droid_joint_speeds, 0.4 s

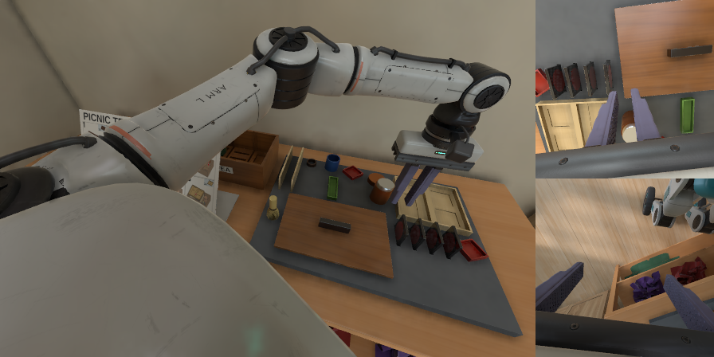R joints 14 99 24 131 -56 111 -131, 250 -351 302, 0 0 -100, 0 100 0, 128. L joints 100 13 -107 58 107 -83 77, 586 105 143, 0 -1 -100, -57 82 0, 21. Torso joints 358. Base. Head 49 44. Camera 124 61 531, 47 54 -69, 75 -66 0

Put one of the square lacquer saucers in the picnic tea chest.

[0.00, -0.01, 0.00, 0.00, -0.01, 0.01, 0.00, 0.00, 0.00, 0.01, 0.00, 0.00, 0.00, 0.00, 0.00, 0.84, 0.000, 0.000, 0.000, -0.158, 0.00, 0.00]
